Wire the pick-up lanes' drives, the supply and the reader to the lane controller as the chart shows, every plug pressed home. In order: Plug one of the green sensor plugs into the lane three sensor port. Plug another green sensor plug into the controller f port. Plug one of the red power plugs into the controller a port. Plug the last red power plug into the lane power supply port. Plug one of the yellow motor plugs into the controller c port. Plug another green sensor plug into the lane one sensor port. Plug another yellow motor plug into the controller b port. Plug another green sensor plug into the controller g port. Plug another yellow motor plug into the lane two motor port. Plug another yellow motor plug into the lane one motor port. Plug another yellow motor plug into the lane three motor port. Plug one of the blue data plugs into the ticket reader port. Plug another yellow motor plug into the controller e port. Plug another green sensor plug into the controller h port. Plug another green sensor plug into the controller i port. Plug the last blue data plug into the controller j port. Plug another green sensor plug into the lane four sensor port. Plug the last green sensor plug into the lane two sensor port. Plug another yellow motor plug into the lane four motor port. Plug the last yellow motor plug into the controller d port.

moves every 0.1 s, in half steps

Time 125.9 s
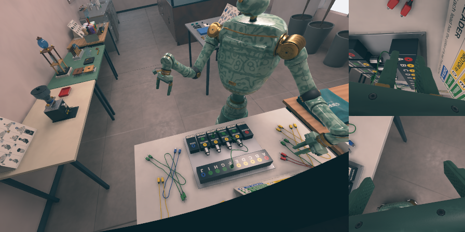C547 R459673470470590470430500572110e521671516 L645716360446583512477500403026e681674426

L526556506501550504500e473486453
L524560506501550502500
L520562507501546502500
L510556508500536500500
L502546508499524498500
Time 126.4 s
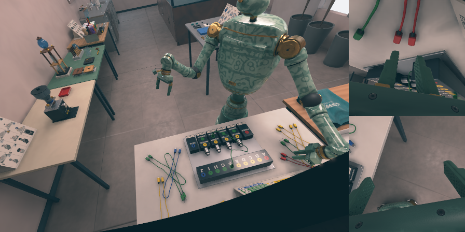C547 R459673469470591470430500572110e521671516 L651733362454581536438500421026e672670412

L501526504499512498500
hold
hold
L500500500
L500500500499500498496
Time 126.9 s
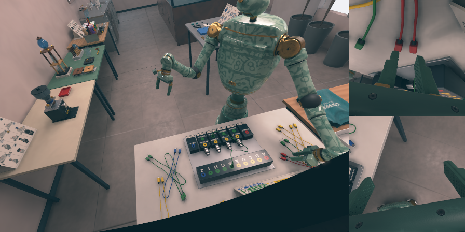C547 R459673470470590470430500572110e521671516 L651736362456581539434500425026e669669410

L499502504
L501504510
L499504513
L499504511
L499506511
